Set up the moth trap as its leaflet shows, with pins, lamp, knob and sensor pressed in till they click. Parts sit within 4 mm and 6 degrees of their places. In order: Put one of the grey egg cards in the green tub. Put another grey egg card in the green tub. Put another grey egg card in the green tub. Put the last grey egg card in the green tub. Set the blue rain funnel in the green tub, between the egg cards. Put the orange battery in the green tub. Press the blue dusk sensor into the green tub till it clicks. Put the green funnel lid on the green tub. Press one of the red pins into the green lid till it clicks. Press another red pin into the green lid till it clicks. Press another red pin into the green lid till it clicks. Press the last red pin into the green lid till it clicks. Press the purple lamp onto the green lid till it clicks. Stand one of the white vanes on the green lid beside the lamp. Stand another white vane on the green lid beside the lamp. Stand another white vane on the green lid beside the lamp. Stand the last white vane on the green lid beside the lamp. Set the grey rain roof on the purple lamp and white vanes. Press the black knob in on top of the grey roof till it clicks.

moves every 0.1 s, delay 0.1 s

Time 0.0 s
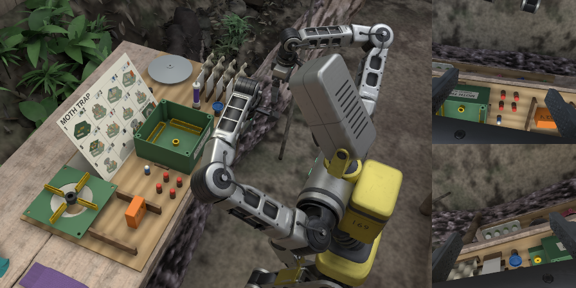C549 R566751526500600500453500411110e638697531 L526739452500600500454500411110e505696384

hold
R501498501501503499500
R502496502501507499500
R503494502502511498500
R505493503502513498500
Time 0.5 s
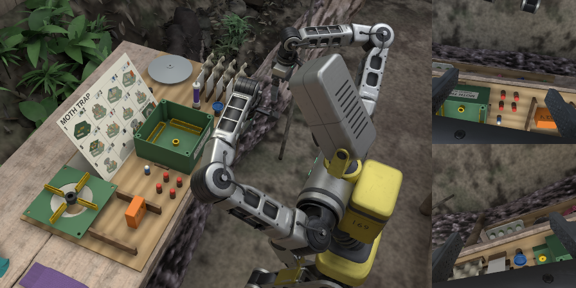C549 R567750526502600502445502416110e638695530 L526739452500600500454500411110e505696384

R507493504503515498500
R510492506503516499500
R512492507503517500500
R514491508503518500500
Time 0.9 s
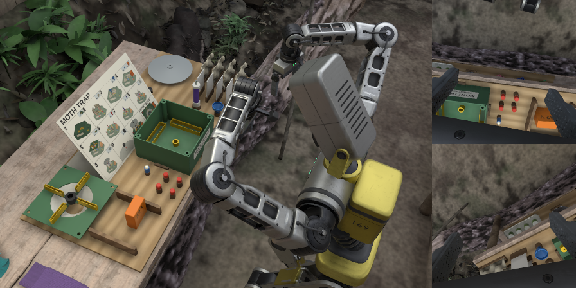C549 R571746529504600505427506432110e641694528 L526739452500600500454500411110e505696384

R516490508504518501500
R517490509504518502500
R518489509503517503500
R519487510502517504500
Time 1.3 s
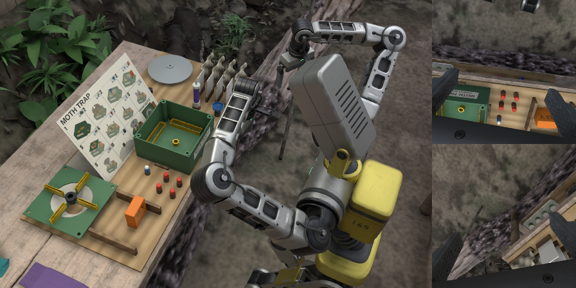C549 R579742532503600509411507455110e648696526 L526739452500600500454500411110e505696384

R520485509502517505500
R520484508503517506500e523507491
R520482508503517506500e524498483
R520480507503516507500e523497481
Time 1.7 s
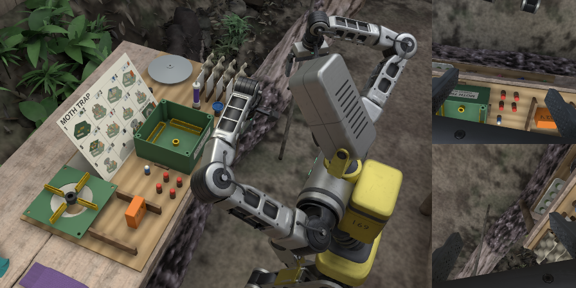C549 R587735536497599513402500480110e658699522 L526739452500600500454500411110e505696384

R520479506503516508500e524497478
R521479505503515509500e524496474
R523481504503515509500e526502475
R525486502504514510500e527512479
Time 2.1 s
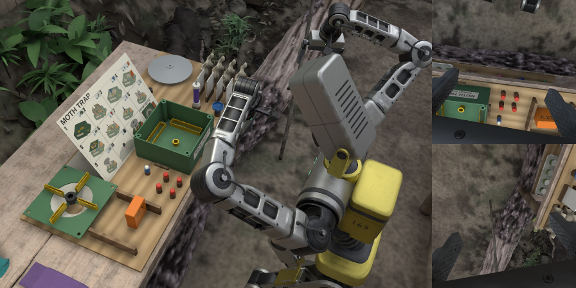C549 R597726537487597519401486503110e669699511 L526739452500600500454500411110e505696384

R531496500504512511500e532524478
R539506496503510511500e537536472
R541517495502508509500e536541467
R538528498501507508500e530546468
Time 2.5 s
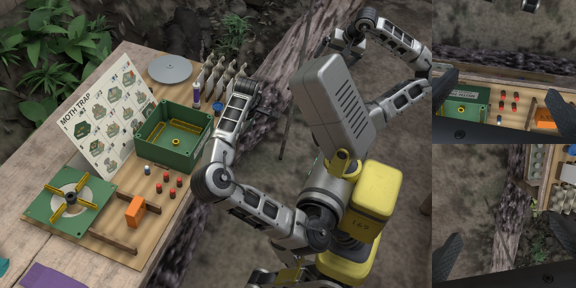C549 R613728536476593527406470517110e684713499 L527739452500600500454500411110e505696384

R527537505499506507500e522546475
R515544512498505506500e512548489
R502546517498504505500e504540499
R491545520497504505500
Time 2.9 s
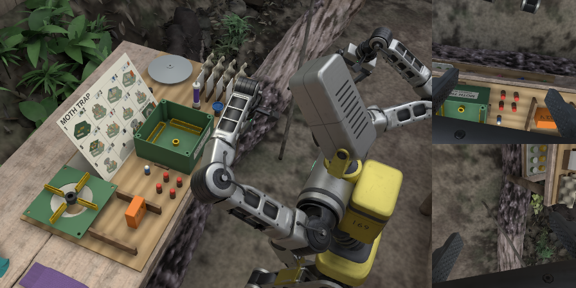C549 R620746540468590528411461525110e690734492 L526739452500600500454500411110e505696384

R486545519496505504500
R484546516496507504500
R483547512496508505500
R484548508496508506500e499508502 Le500499500
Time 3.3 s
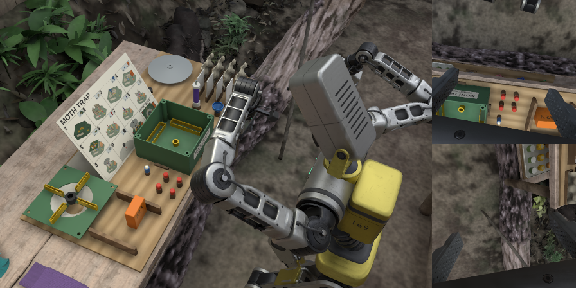C549 R613766547464590526417456535110e690737493 L526739452500600500454500411110e505696384

R481547505496509505500e498504506
R476544502495510505500e494496515 Le500501500
R468538502492511503500e486494530
R461530503490512502500e477495545
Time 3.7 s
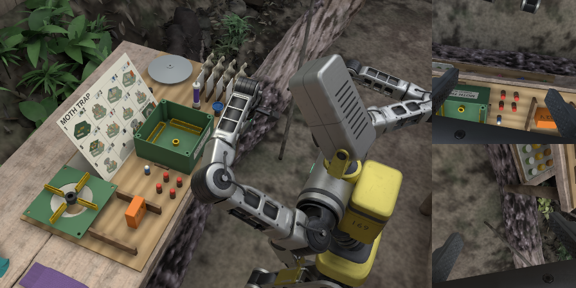C549 R603785549461589523427454550110e687738501 L527739452500600500454500411110e505695384

R457519503489513499500e468497552
R455507500488513496500e460500554
R458494498489513495500
R464486496489513494500
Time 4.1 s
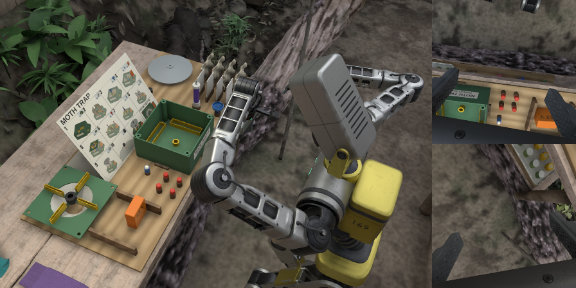C549 R584789550468594515437467571110e671737523 L526739452500600500454500411110e505696384

R470479494490513493500
R474473492491513493500
R476471491492514492500
R476471492493514492500
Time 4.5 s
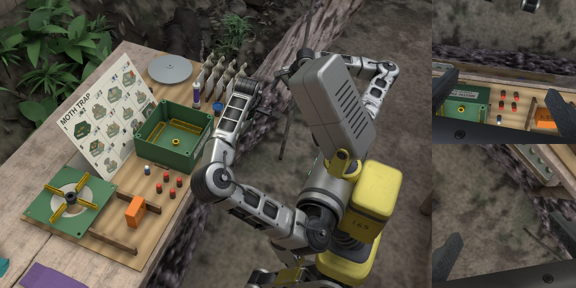C549 R572778547480598506451485586110e654735536 L526739452500600500454500411110e505696384

R477472493494515492500
R478473494495515491500
R479473495497515491500e455488510
R480473496498516491500e460484506
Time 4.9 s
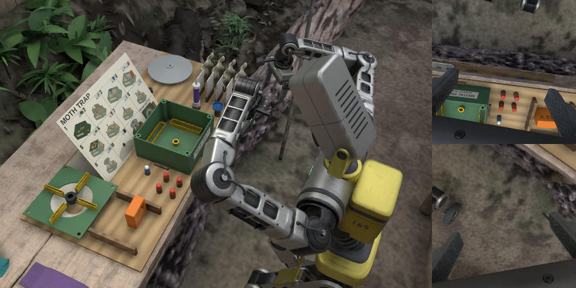C549 R562766545494600501470497595110e635732543 L526739452500600500454500411110e505695384

R487480497499512493500e471488503
R495491499
R499500500
R500501500
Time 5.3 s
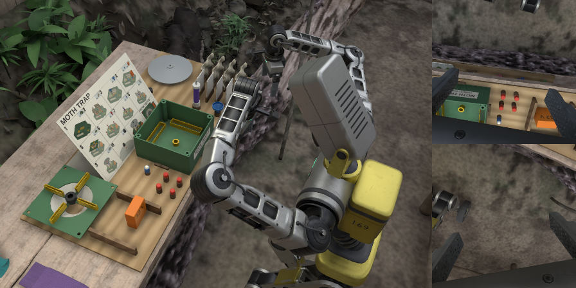C549 R558761544500600500481500598110e627729544 L527739452500600500454500411110e505696384

hold
B500500497
B500500488
B500500475
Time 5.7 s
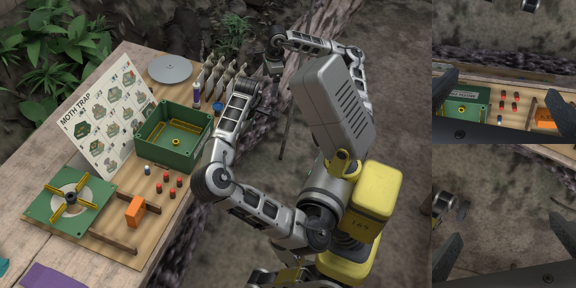C549 R560761545500600500482500598110e629729544 L527739453500600500452500412110e505696385

R501500501 B500500462
L501500501 B500500452
B500500443
R501500500 B500500435
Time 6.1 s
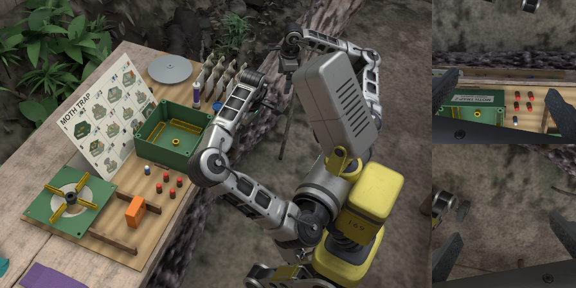C549 R579761550500600500496500600110e647729539 L533739463500600500441500420110e502696400

R501500500500501500500 B500500429
B500500426
B500500424
B500500424
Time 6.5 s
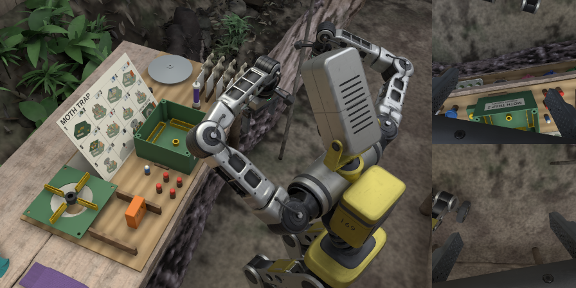C549 R610761552500600500519500598110e673729526 L545739478500600500424500435110e501696423

B500500427
B500500432
B500500438
B500500447
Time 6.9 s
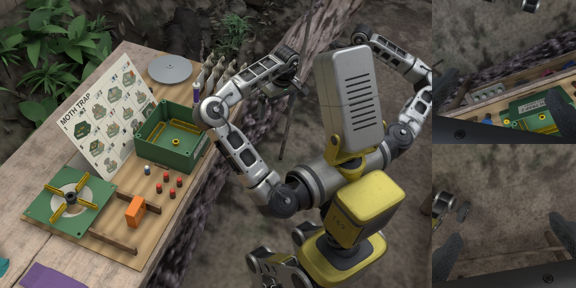C549 R638761548500600500539500592110e695729509 L560739489500600500412500452110e504696444

B500500457
R499500500 B500500468
B500500479
L499500500
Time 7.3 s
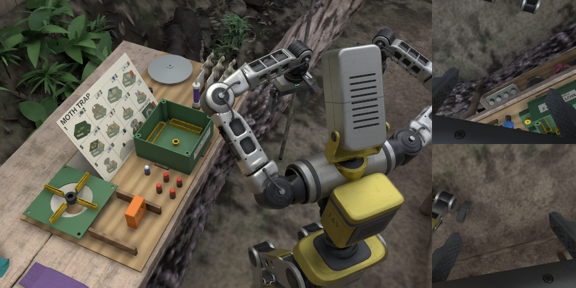C549 R652761543500600500548500587110e704729499 L568739493500600500408500461110e508696454

R499500501500499500500 B506500499
B516500501
B529500500
B540500500
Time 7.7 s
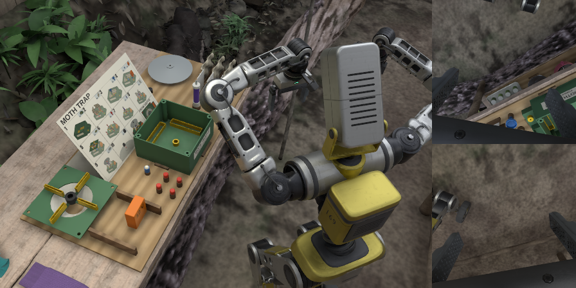C549 R649761549500600500548500588110e702729505 L565739499500600500408500462110e505696460

B548500499
B555500499
B561500499
B565500500
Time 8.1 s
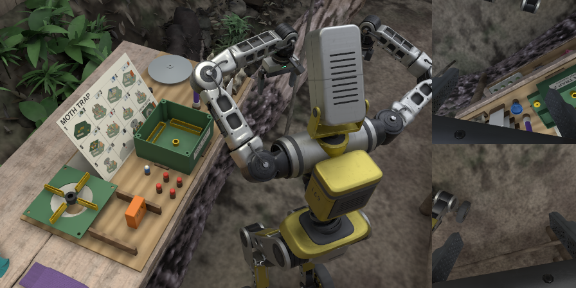C549 R640761571500600500548500588110e693729527 L556739521500600500408500462110e496696482

B565500500
B564500500
R500500499 B561500499
B555500499
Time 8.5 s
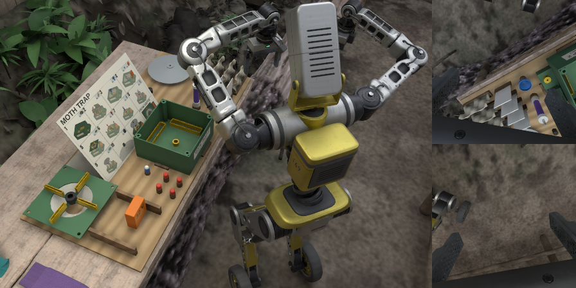C549 R630761597500600500548500588110e682729553 L546739547500600500408500462110e486696509

B548500500
B539500500
B529500500
B517500500
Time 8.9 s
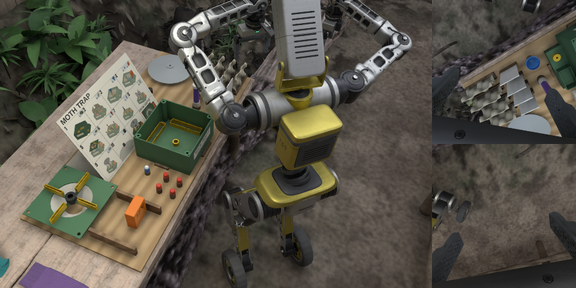C549 R623761614500600500548500588110e676729570 L539740564500600500408500462110e479696525

hold
B500500506
B499500517
B500500530
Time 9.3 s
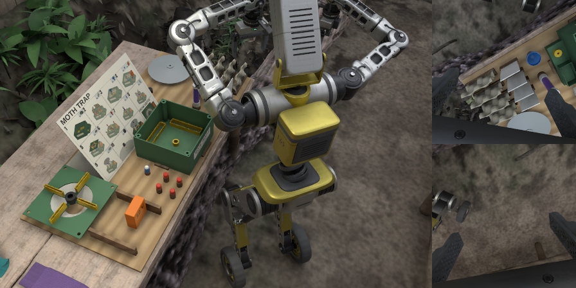C549 R620761616500600500546500589110e673729573 L537739564500600500408500460110e478696524

R498500501 L498500500 B501500541
B501500550
B501500558
B500500565
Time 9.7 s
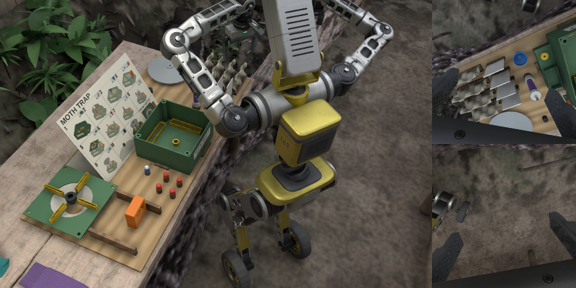C549 R600761622500600500533500595110e659729587 L526739558500600500415500447110e473696510

B500500571
R499500500 B500500575
B500500578
B500500578
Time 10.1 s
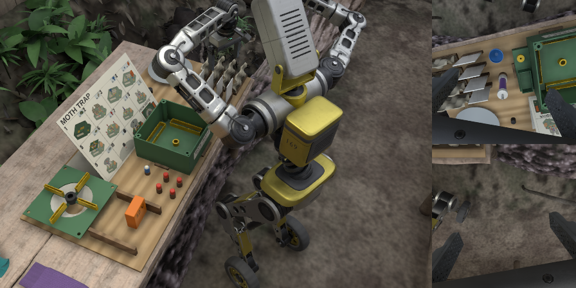C549 R569761624500600500511500599110e634729604 L511739545500600500429500429110e471696486

B500500576
B500500572
B500500568
B500500561
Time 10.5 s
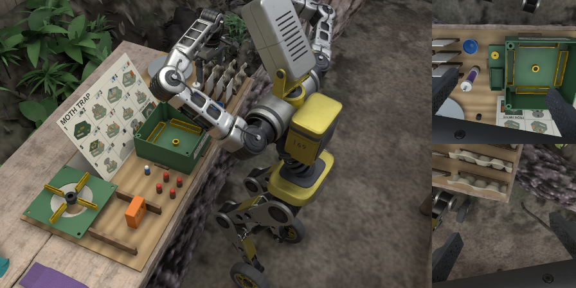C549 R539761619500600500488500599110e607729614 L500739529500600500447500415110e473696463

R501500500 B500500553
B500500544
B500500534
B500500522
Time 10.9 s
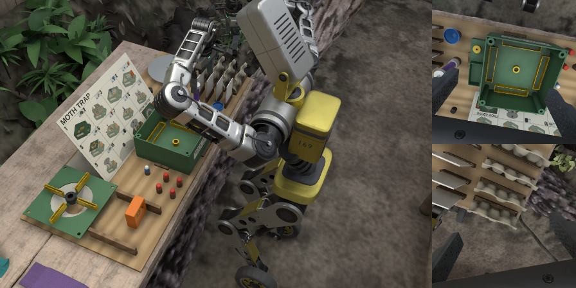C549 R521761613500600500475500597110e590729617 L495739519500600500459500409110e478696449

R501500500 B500500511
R502500501 L501500501
hold
hold
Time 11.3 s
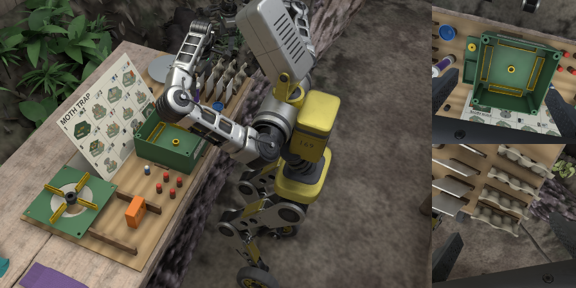C549 R519761612500600500473500596110e588729618 L494739517500600500461500408110e478696448

hold
R505510499500497500500 L493507488500497500500
R511519497500494500496 L486514475500494500500
R512521497500489500500 L481519465500488500500
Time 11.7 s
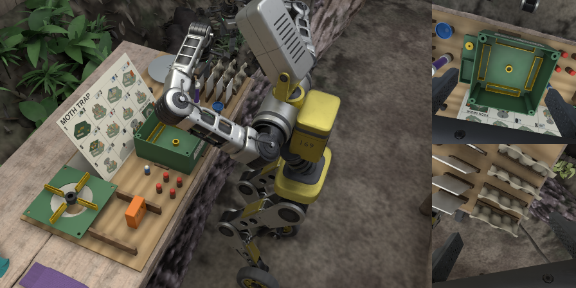C549 R521765612500600500469500595106e591730617 L491742512500600500465500406110e477698442

R510517498500484500480 L479520462500483500500
R509516498500482500500 L478521461500481500500e500513457
R509516497500482500480 L478522460500481500496e503514458
R509516498500482500500 L478521460500482500500e505516460
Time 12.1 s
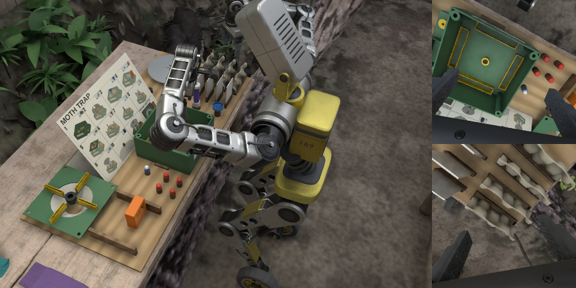C549 R525773610500600500445500584065e596733617 L481751495500600500491500400106e476704424

R508516498500482500480 L478521461499482500497e507517461
R509516498500482500500 L478521461499481500500e509517463
R509516498500483500493 L478521460500481500496e512518464
R509516498500483500500 L478521460500481500500
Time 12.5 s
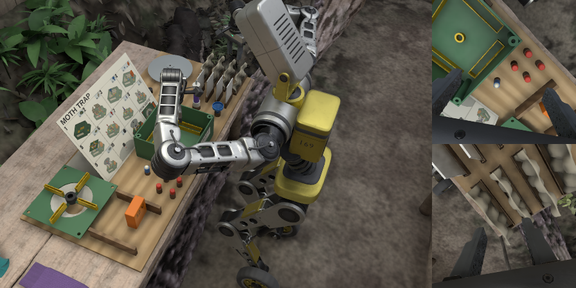C549 R529780609500600500425500566038e601734616 L471761478500600500520500402099e479712407

R509516498500482500500 L478522461500482500497
R509516498500482500500 L478522461499482500500
R509516498500483499500 L478521461499481500500
R510518498500488500500 L478521461500481500500
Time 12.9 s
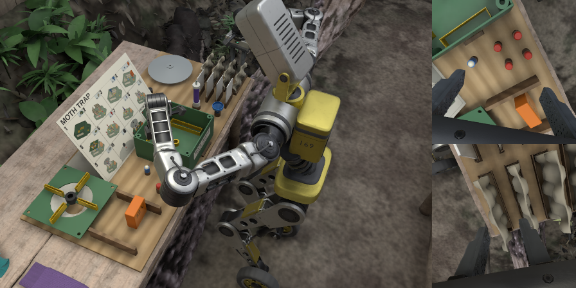C549 R533787608500600500410500544038e605735615 L461770462500600500547500411096e485721394

R510519497500494500500 L478521460500481500500
R507512498 L478521460499481501500
L477521461499482501500
L477522461500482500500
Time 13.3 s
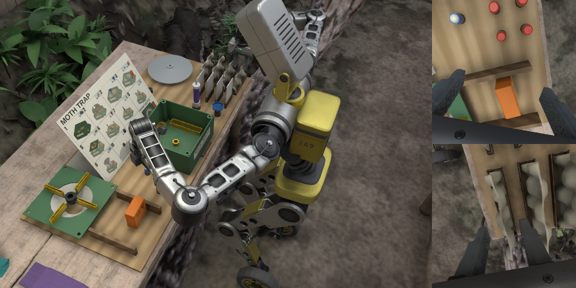C549 R536792607500600500408500539038e608736614 L451780444500600500570500428096e492728386

L478521462500482500500e512506490
L482517468500487500500
L487512476500494501500
L493507486
